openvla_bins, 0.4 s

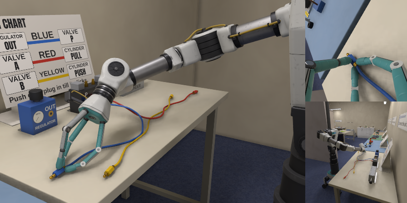R -215 160 710, -37 82 -44, 29 55 78, 11, tips 0 -18 200, 9 2 197, -9 2 197. Base. Camera 392, 1 -95 -31

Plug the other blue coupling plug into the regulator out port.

125 101 132 131 150 131 10 128 128 128 128 128 128 128 128 128 128 128 128
